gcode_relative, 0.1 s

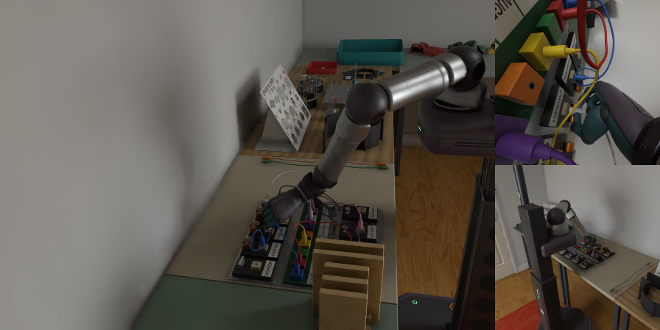R 583 178 46, 71 -16 -69, 31 95 10, 2, tips 16 34 106, 19 57 108, 6 45 63, -10 43 56, -22 42 51. Base. Camera 279 1360 885, 25 -85 -46, -97 -25 -6

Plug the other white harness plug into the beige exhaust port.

G91 G1 X0.2 Y-0.1 Z-2.0 A0.0 B-0.5 C0.2 S0.0
M100 (thumb) 0.4 2.6 -2.1
M100 (index) 0.5 -2.4 -2.5
